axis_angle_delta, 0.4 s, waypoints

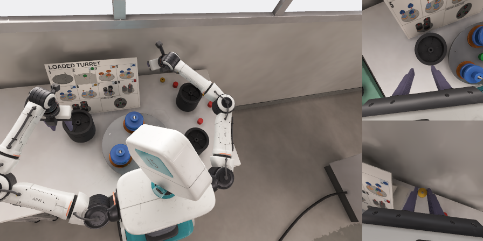R 727 -125 205, 59 12 -80, 20 -98 0, 30. L 438 346 203, 0 0 -100, -20 -98 -1, 57. Base. Camera -26 146 1196, 35 -30 -89, -28 -94 20

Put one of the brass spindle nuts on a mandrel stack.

right position: -7.8 4.5 2.9; rotation: -0.38 0.92 -0.09 0.1; gripper: 2.0
left position: 0.0 0.0 0.0
base: 0.0 0.0 0.0
